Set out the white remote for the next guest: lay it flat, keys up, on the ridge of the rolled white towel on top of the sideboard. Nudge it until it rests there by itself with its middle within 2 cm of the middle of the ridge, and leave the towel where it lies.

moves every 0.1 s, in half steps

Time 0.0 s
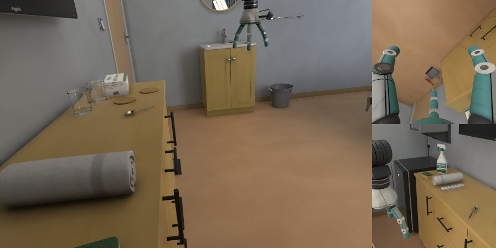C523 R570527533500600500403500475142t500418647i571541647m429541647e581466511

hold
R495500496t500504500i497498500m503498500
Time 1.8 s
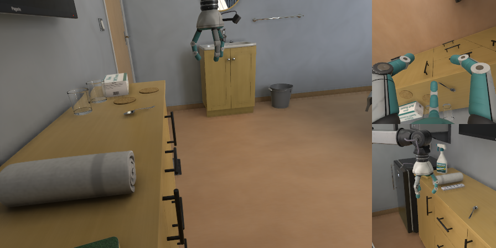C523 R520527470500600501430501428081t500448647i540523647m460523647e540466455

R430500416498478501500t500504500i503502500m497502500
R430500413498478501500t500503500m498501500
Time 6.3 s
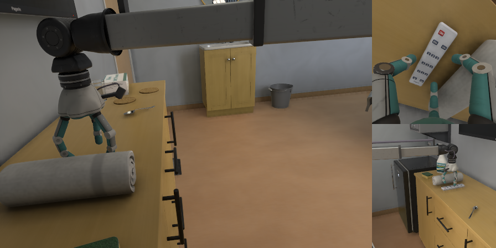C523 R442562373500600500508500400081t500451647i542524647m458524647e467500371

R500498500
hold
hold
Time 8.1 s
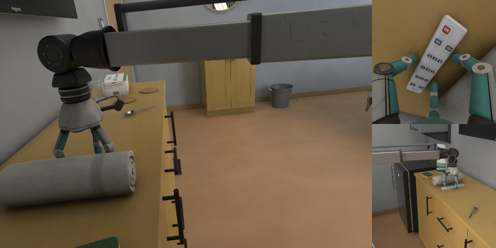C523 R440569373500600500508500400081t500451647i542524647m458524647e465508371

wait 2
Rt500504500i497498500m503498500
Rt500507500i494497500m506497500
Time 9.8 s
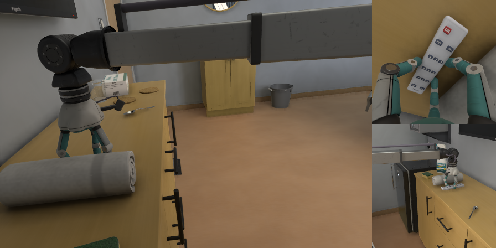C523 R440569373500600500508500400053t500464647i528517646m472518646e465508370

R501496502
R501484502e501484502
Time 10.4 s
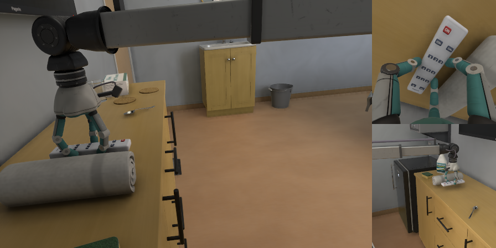C523 R440559373500600500508500400053t500463647i528517646m471517646e465499371

R500440500e500456500
R500442500t500513497i494491498m507490497e500456500
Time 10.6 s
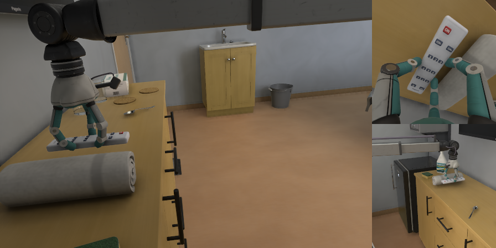C523 R440554373500600500508500400053t500463647i528517646m471517646e465494371

R500442500e500456500
R502444499e500456500
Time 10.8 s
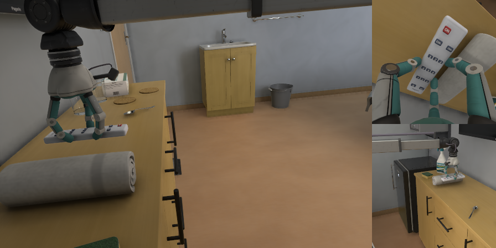C523 R440549373500600500508500400053t500463647i528517646m471517646e465489371

R502454499e500456500
R500470500e500470500
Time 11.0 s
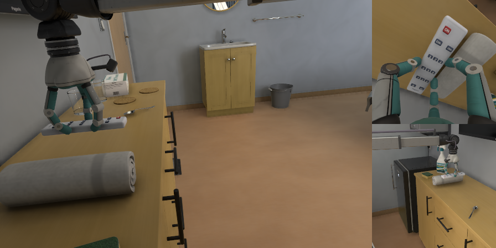C523 R440545373500600500508500400053t500463647i528517646m471517646e465484371

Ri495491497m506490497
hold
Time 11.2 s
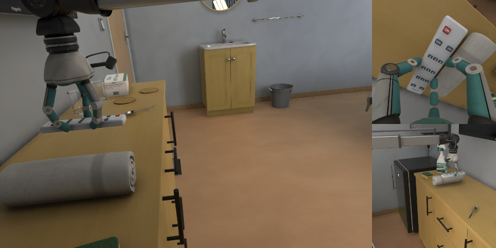C523 R440544373500600500508500400053t500463647i528517646m471517646e465483371

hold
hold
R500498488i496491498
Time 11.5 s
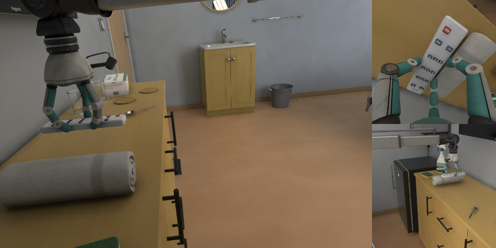C523 R440545373500600500508500400053t500463647i528516646m471517646e465483371

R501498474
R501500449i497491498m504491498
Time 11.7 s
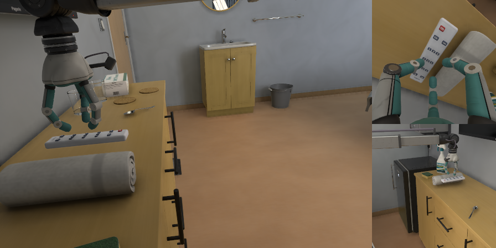C523 R440544371500600500508500400038t500473645i526510645m475510644e465483368

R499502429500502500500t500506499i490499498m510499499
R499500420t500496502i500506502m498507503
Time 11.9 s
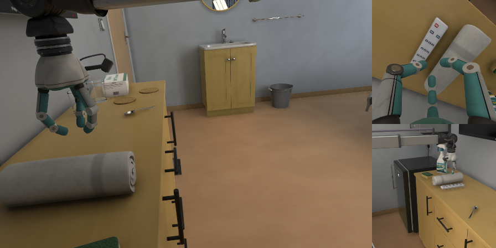C523 R440545363500600500507500400032t500476644i523508644m478508644e465483362

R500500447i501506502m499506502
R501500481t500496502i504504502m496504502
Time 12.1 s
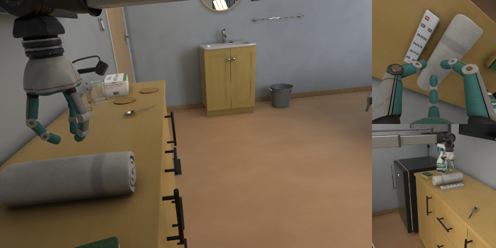C523 R440545357500600500507500400036t500473646i522513645m477513645e465483356

Ri502501501
R500500500t500498501i502501501m498501501
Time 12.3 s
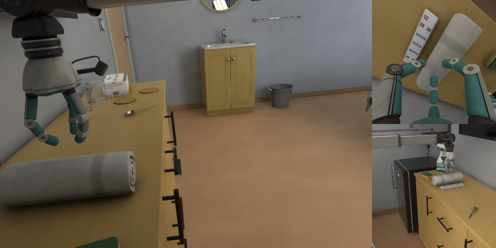C523 R440545357500600500507500400039t500472646i524514646m477514646e465483356

R499500507t500495501i505503501m495503501
R501500518500502500500t500491500i507504500m492505500
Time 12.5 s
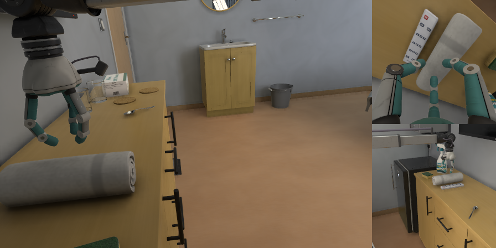C523 R440545357500600500507500400042t500470647i525514646m475514646e465483356

R500500532t500490500i509506500m490506500
R500500546500504500500t500489500i510506500m490506500
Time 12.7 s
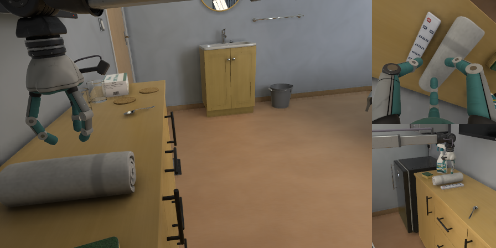C523 R440545360500600500506500400055t500464647i530517646m470518646e465483359

R499500551500504500500t500489500i510506500m490506500
R499500547500504500500t500489500i511506500m490506500
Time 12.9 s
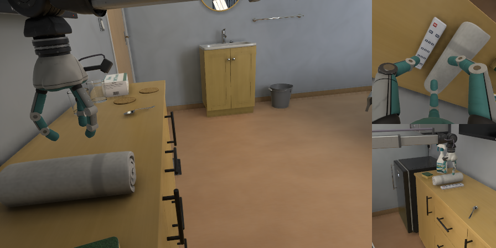C523 R440545366500600500504500400068t500457647i536521647m464521647e465483364

R499500531t500489500i511506500m490506500
R500500516t500491500i509505500m491505500
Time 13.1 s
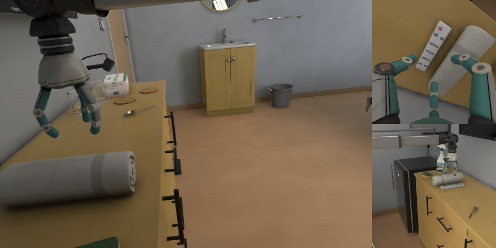C523 R440545369500600500503500400082t500450647i543525647m458525647e465483367

R500500509
hold
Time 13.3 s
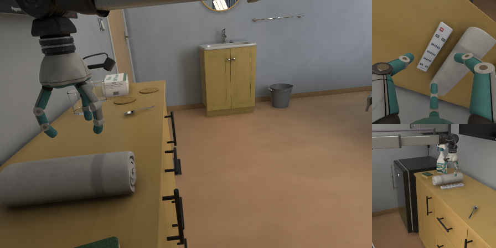C523 R440545370500600500503500400093t500446647i547527647m453527647e465483368

R500500500
hold
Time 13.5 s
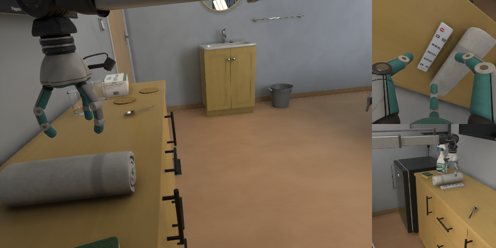C523 R440545370500600500503500400094t500445647i548528647m452528647e465483368

hold
R500504500
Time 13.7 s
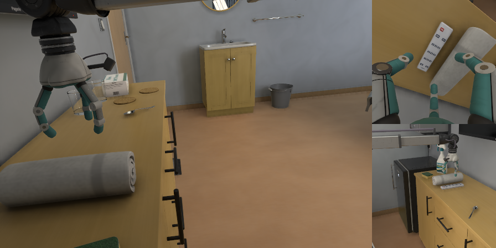C523 R440545370500600500503500400094t500445647i548528647m452528647e465483368

R500518500e500518500
R500536500e500534500
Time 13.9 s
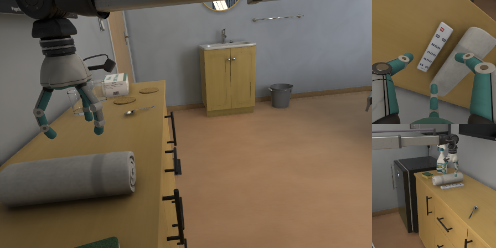C523 R440546370500600500503500400094t500445647i548528647m452528647e465485368

R500550500e501544502
R502556499e501546502
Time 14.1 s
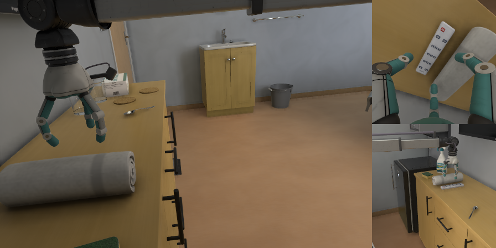C523 R439551370500600500503500400094t500445647i548528647m452528647e465489368

R502558499e501544502
R500556500e500544500
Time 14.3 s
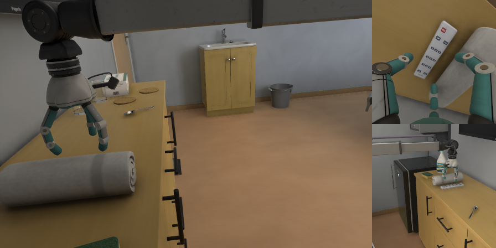C523 R440556370500600500503500400094t500445647i548528647m452528647e465495368

R500546500e500544500
R500528500e500530500
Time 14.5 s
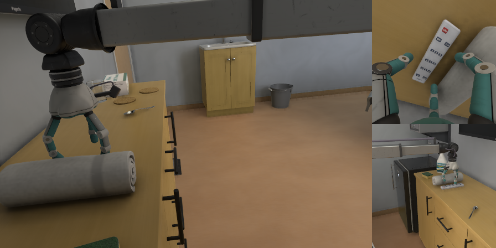C523 R440561370500600500503500400094t500445647i548527647m452528647e465500368

hold
R500498500
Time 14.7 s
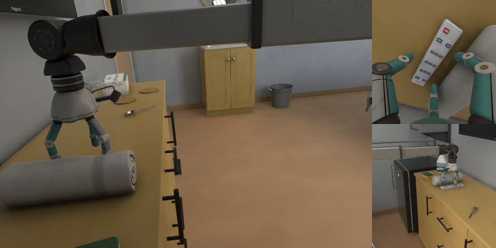C523 R440562370500600500503500400094t500445647i548527646m452527647e465501368

hold
hold
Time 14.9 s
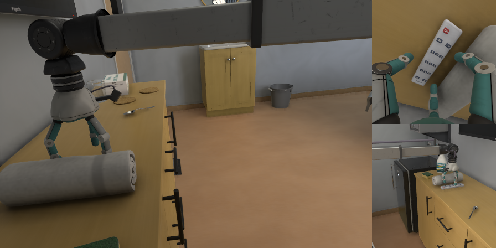C523 R440562370500600500503500400094t500445647i548527646m452527647e465501368

R500502500i500502500
R500514500e502514499
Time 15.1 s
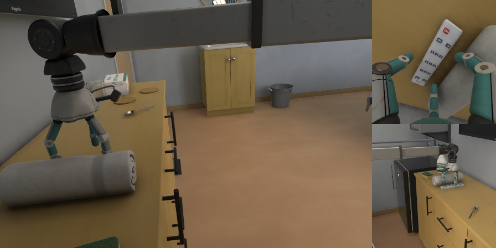C523 R440563370500600500503500400094t500445647i548527646m452527647e465501368

R500528500e502528499
R500536500e502536499
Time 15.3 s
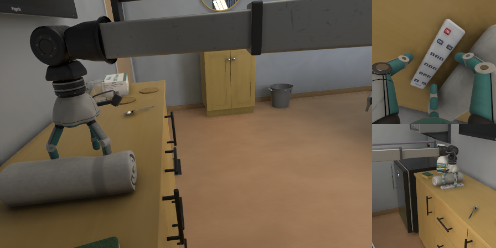C523 R440566371500600500503500400094t500445647i548527646m452527647e465503368

R501532497e502530499
hold
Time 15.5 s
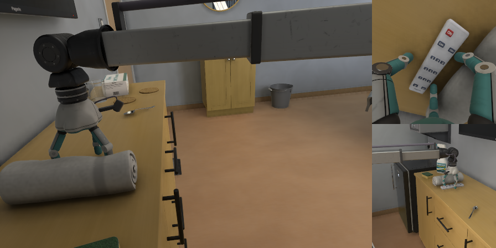C523 R440569371501600500503500400094t500445647i548526646m451527647e465507369

R500504496m501502500
Ri500504501
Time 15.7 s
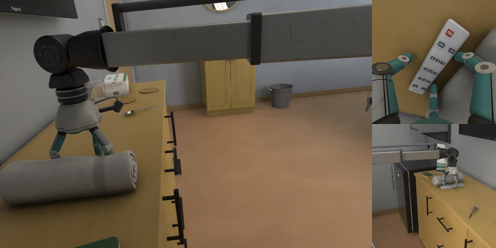C523 R440569371501600499503499400094t500445647i548526647m452527647e464508369

hold
Ri500504501m501502500
Rt500501500i498502500m502501500
R499502494i498500500m502499500
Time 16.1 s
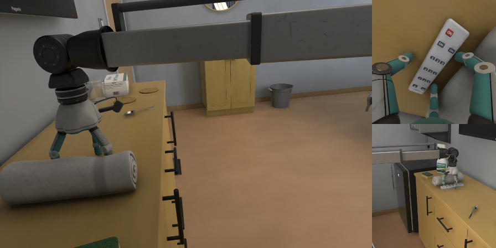C523 R440569371501600499503499400093t500445647i548526647m452527647e464507369

R500502491t500505500i493497500m507496500
Rt500502500i498500500m502499500
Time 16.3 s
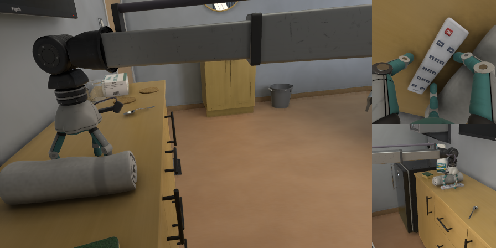C523 R440569370501600499503499400087t500448647i546523647m455525647e464508368

Rt500504500i496500500m504499500
Rt500506500i494500500m505498500
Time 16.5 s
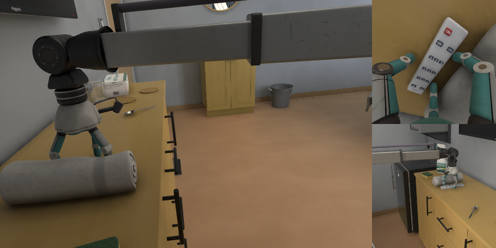C523 R440569370501600499503499400085t500449647i545523646m456524646e464508368

Rt500509500i491498500m508496500
Rt500511500i489497500m510495500
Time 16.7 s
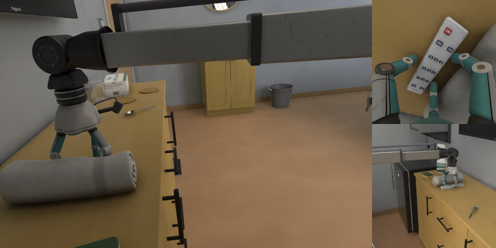C523 R440569370501600499503499400075t500455647i541521646m460521647e464508368

Rt500511499i488496500m511495500
Rt500511499i489496500m511495500
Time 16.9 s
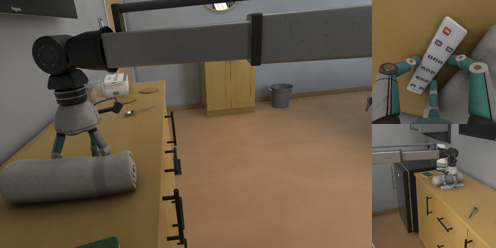C523 R440569370501600500503500400062t500462647i535518646m465518647e465508368

Rt500511500i489496500m511495500
Rt500503499i497500499m504499499
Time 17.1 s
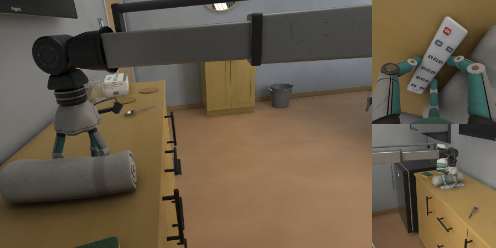C523 R440569370500600500503500400058t500463647i532519647m468519647e465508367

Rt500508498i491496498m510495497
R499500498t500513496i485492495m515491495
Rt500514496i485491495m516491495
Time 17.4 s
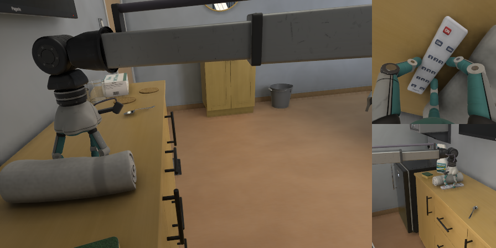C523 R440569370500600500503500400055t500463647i529518646m470518646e465508367

Ri487492496
hold
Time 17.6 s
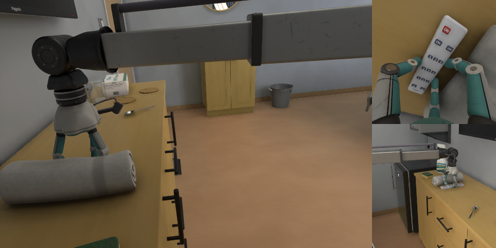C523 R440569370500600500503500400051t500464647i527517645m473518646e465508367

hold
R500496500
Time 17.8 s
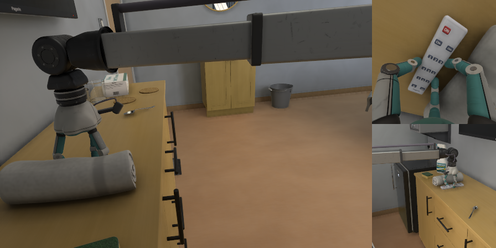C523 R440569370500600500503500400051t500464647i527517645m473518646e465508367

R500486500e500486500
R500470500e500470500
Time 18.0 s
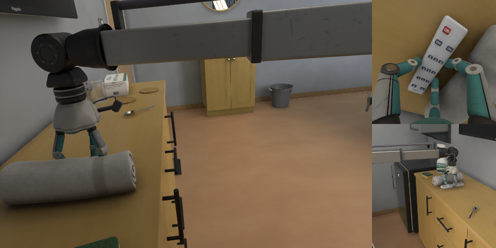C523 R440567370500600500503500400050t500464647i526517645m474518646e465507367

R500454500e500460500
R501444502e501454502
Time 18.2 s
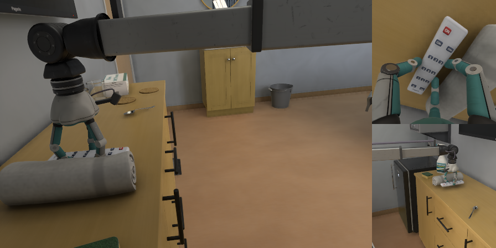C523 R439562370500600500503500400050t500464647i526518645m474518646e465502367

R501442502e501454502
R500440500e503456501
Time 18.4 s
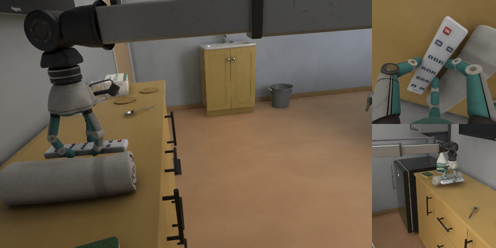C523 R440557370500600500503500400050t500464647i526518645m474518646e465497367

R502442499e500456500
R502442499e502456499
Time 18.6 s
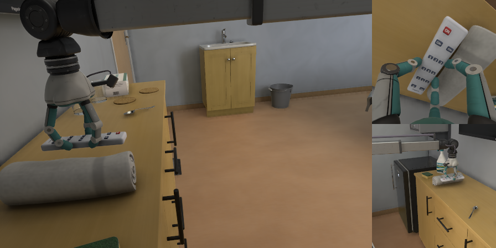C523 R440552370500600500503500400050t500464647i526518645m474518646e465492367

R500444500e500456500
R500452500e500456500
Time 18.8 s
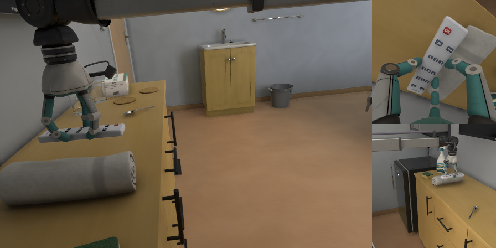C523 R440547370500600500503500400050t500464647i526518645m475518646e465487367

R500466500e501468502
hold
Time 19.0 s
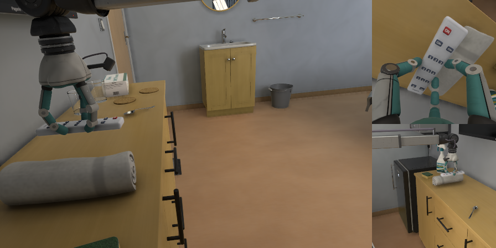C523 R440544370500600500503500400050t500464647i526518645m475518646e465483367

hold
hold
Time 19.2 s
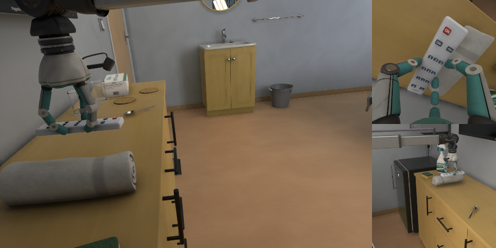C523 R440544370500600500503500400050t500464647i526518645m475518646e465483367

hold
R501500490
R502500478
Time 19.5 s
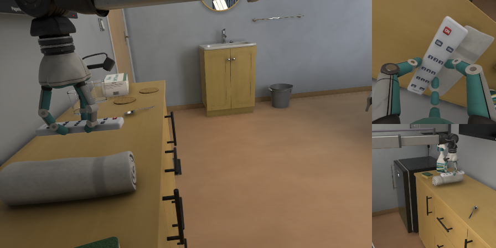C523 R440544369500600500503500400050t500464647i526518645m475518646e465483367

R501500458500498500500
R502500442
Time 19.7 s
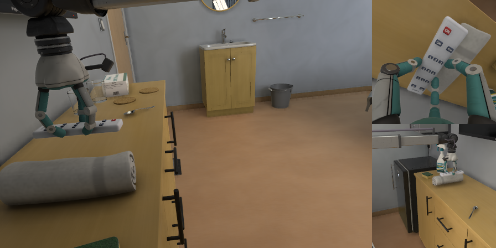C523 R440544365500600500504500400050t500464647i526518645m475518646e465483363

R502500430500496500500
R501500433
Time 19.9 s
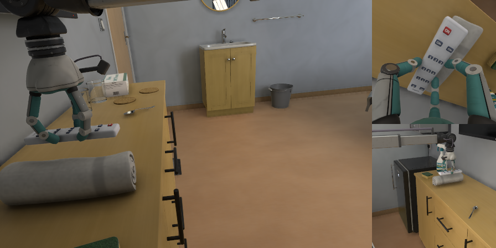C523 R440544358500600500505500400050t500464647i526518645m475518646e465483356

R501500444500498500500
R501500458500498500500
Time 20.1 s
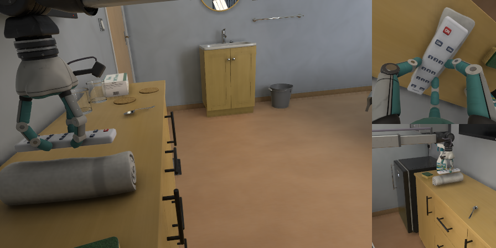C523 R440544351500600500506500400050t500464647i526518645m475518646e465483351

R501500474
R500500488
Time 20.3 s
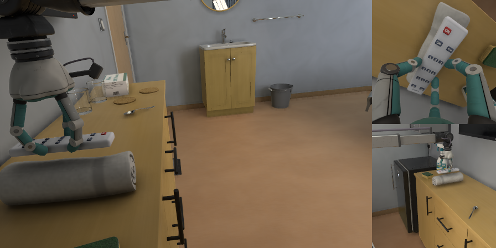C523 R440544348500600500507500400050t500464647i526518645m475518646e465483348

hold
hold
hold
